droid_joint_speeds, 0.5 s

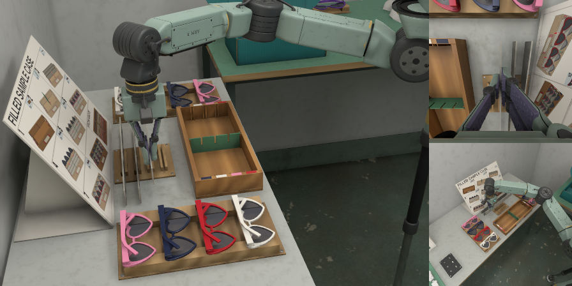R joints 13 100 -87 68 -81 96 -48, 809 229 86, 0 1 -100, 97 24 0, 2. Torso joints 618. Base. Camera 583 1171 693, 8 -85 -52, -100 -7 -3

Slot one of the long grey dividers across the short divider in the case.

[0.38, 0.05, 0.14, 0.80, 0.10, 0.03, 0.44, 1.00, 0.001, 0.000, 0.000, 0.000]
